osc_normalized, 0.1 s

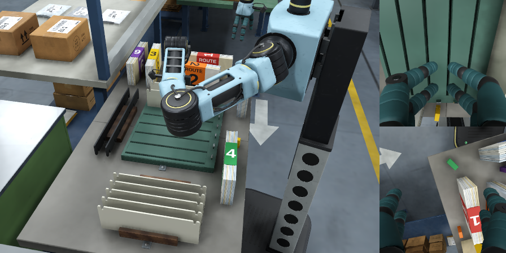R 312 -344 182, 0 0 -100, 0 100 0, 112, tips 19 -66 131, 19 66 131, -19 66 131, -19 -66 131. L 367 199 107, 0 0 -100, 26 -97 0, 14, tips 18 15 131, 19 -15 131, -19 -14 131, -19 14 131. Base. Camera -83 1088 811, 32 -71 -62, -91 -42 2

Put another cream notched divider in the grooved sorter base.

[0.000, 0.000, 0.000, 0.000, 0.000, 0.000, -1.00, 0.000, 0.000, 0.000, 0.000, 0.000, 0.000, 0.000, 0.000, 0.000, 0.000, 0.000, 0.000, -0.047, 0.141, 0.002, 0.000, 0.000, 0.000, 0.76, 0.000, 0.000, 0.000, 0.000, 0.000, 0.000, 0.000, 0.000, 0.000, 0.000, 0.000, 0.000, 0.000, 0.000, 0.000]
